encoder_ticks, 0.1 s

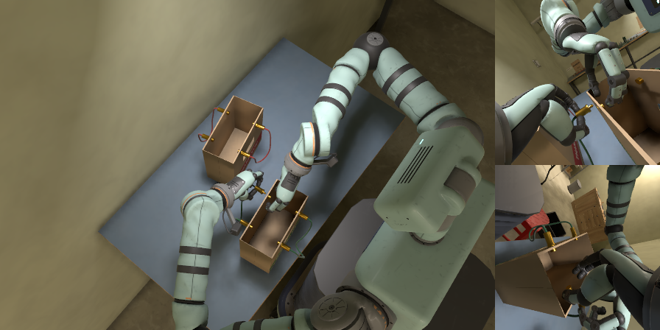R joints 86 44 -68 128 90 -61 8, 349 51 188, 32 12 -94, -30 95 1, 32, tips 13 17 104, 18 62 106, 3 62 105. L joints 55 55 -43 111 133 -65 -16, 403 52 175, -24 -39 -89, -9 92 -38, 2, tips 15 -28 90, 15 -47 91, 6 -38 53. Torso joints 232. Base. Camera 172 406 1310, 23 -31 -92, -80 -60 0
3029,2551,1270,3503,3073,1349,2142,32,13,17,104,18,62,106,3,62,105,2671,2669,1556,3308,3564,1307,1870,2,15,-28,90,15,-47,91,6,-38,53,232,0,0,2048

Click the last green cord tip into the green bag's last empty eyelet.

3008,2543,1263,3494,3051,1351,2132,32,12,16,105,18,62,106,3,62,106,2661,2659,1551,3295,3566,1301,1855,0,16,-35,87,17,-40,87,6,-38,52,232,0,0,2048
